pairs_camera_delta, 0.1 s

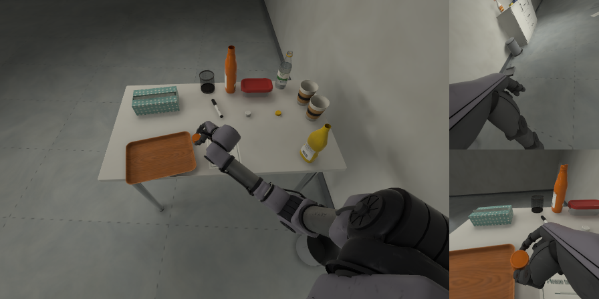R -113 -49 842, -62 41 67, 12 -80 59, 21, tips 14 21 124, 22 69 125, 5 45 62, -12 42 56, -28 40 52. L -383 742 523, -9 52 85, -67 -66 33, 96, tips 15 12 123, 26 -105 124, 5 -106 125, -16 -106 122, -40 -102 103. Base. Head -53 58. Camera 1525, 0 -53 -85

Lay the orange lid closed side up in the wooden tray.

R: position x=-53 y=+10 z=+7 rotation rx=-0.2 ry=-5.5 rz=-9.0 grip=-15 thumb thumb_x=+2 thumb_y=+11 thumb_z=-2 index index_x=-1 index_y=-10 index_z=-3 middle middle_x=+0 middle_y=+0 middle_z=+0 ring ring_x=+0 ring_y=+0 ring_z=+0 little little_x=+0 little_y=+0 little_z=+0 | L: position x=+0 y=+0 z=+0 rotation rx=+0.0 ry=+0.0 rz=+0.0 | base forward=+0 left=+0 turn_left=+0.0
